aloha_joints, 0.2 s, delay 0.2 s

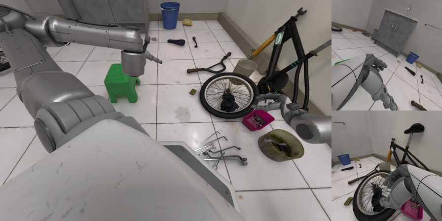R joints 45 44 -39 102 -133 45 -110, 663 -28 271, 13 69 -71, 99 -3 15, 37, tips 14 24 135, 25 77 136, 7 77 135, -11 43 72. L joints -33 98 34 144 -150 91 -14, 451 501 384, 86 6 -51, 6 -100 -2, 104, tips 9 10 133, 25 -112 135, 7 -113 135, -11 -113 131. Torso joints 11. Camera 103 51 698, 40 40 -82, 70 -71 0
[-0.582, 1.703, 0.597, 2.513, -2.611, 1.582, -0.236, 1.00, 0.009, 0.010, 0.133, 0.025, -0.112, 0.135, 0.007, -0.113, 0.135, -0.011, -0.113, 0.131, 0.789, 0.772, -0.676, 1.781, -2.321, 0.794, -1.914, 0.35, 0.014, 0.024, 0.135, 0.025, 0.077, 0.136, 0.007, 0.077, 0.135, -0.011, 0.043, 0.072, 0.011]

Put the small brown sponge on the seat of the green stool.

[-0.582, 1.703, 0.597, 2.513, -2.611, 1.582, -0.236, 1.00, 0.009, 0.010, 0.133, 0.025, -0.112, 0.135, 0.007, -0.113, 0.135, -0.011, -0.113, 0.131, 0.791, 0.776, -0.677, 1.780, -2.308, 0.792, -1.920, 0.35, 0.015, 0.024, 0.135, 0.025, 0.077, 0.136, 0.007, 0.078, 0.136, -0.011, 0.043, 0.072, 0.011]
